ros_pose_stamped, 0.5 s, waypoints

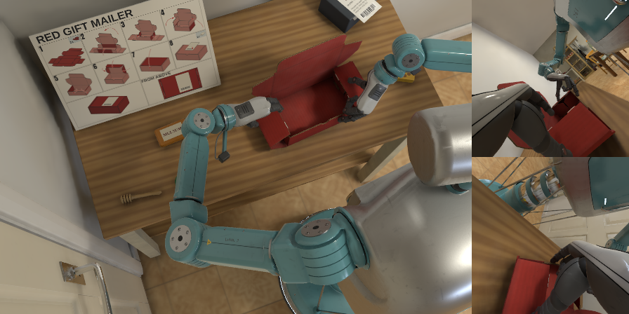R 402 -72 844, 44 31 -84, -74 66 -13, 69, tips 9 -14 121, 16 96 126, 6 44 74. L 442 134 887, 1 -56 -83, 0 83 -56, 49, tips 13 8 123, 15 -68 126, 7 -44 74. Base. Camera 41 438 2139, 26 -13 -96, -42 -91 1
right_pose: {position: {x: 0.4018, y: -0.0722, z: 0.8439}, orientation: {x: -0.406, y: 0.870, z: 0.053, w: 0.275}}
right_gripper: {position: 0.0688}
right_thumb: {thumb_x: 0.0095, thumb_y: -0.0138, thumb_z: 0.1206}
right_index: {index_x: 0.0159, index_y: 0.0961, index_z: 0.1259}
right_middle: {middle_x: 0.0063, middle_y: 0.0440, middle_z: 0.0743}
left_pose: {position: {x: 0.4415, y: 0.1337, z: 0.8871}, orientation: {x: 0.000, y: 0.956, z: -0.294, w: 0.005}}
left_gripper: {position: 0.0495}
left_thumb: {thumb_x: 0.0126, thumb_y: 0.0084, thumb_z: 0.1230}
left_index: {index_x: 0.0154, index_y: -0.0681, index_z: 0.1256}
left_middle: {middle_x: 0.0067, middle_y: -0.0440, middle_z: 0.0741}
base: {forward: 0.0000, left: 0.0000, turn_left: 0.000}

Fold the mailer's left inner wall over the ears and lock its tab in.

right_pose: {position: {x: 0.4000, y: -0.0719, z: 0.8352}, orientation: {x: -0.404, y: 0.874, z: 0.064, w: 0.262}}
right_gripper: {position: 0.0536}
right_thumb: {thumb_x: 0.0190, thumb_y: -0.0074, thumb_z: 0.1223}
right_index: {index_x: 0.0160, index_y: 0.0900, index_z: 0.1268}
right_middle: {middle_x: 0.0064, middle_y: 0.0440, middle_z: 0.0738}
left_pose: {position: {x: 0.4419, y: 0.1743, z: 0.8987}, orientation: {x: 0.001, y: 0.955, z: -0.295, w: 0.005}}
left_gripper: {position: 0.0161}
left_thumb: {thumb_x: 0.0151, thumb_y: -0.0246, thumb_z: 0.1244}
left_index: {index_x: 0.0154, index_y: -0.0677, index_z: 0.1248}
left_middle: {middle_x: 0.0066, middle_y: -0.0441, middle_z: 0.0743}
base: {forward: -0.0001, left: 0.0000, turn_left: 0.000}
